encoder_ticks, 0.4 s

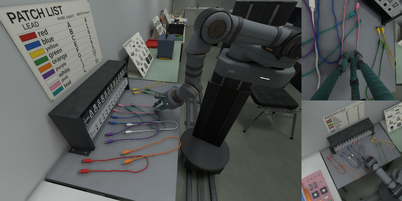R joints -41 97 71 113 54 -49 106, 314 -336 23, -12 -63 -77, -14 -76 64, 21. Torso joints 826. Base. Camera 843 -49 576, -66 -41 -63, -52 86 -1
1585,3151,2852,3331,2666,1490,3259,21,826,0,0,2048

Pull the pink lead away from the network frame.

1440,3244,2851,3437,2672,1403,3388,21,826,0,0,2048
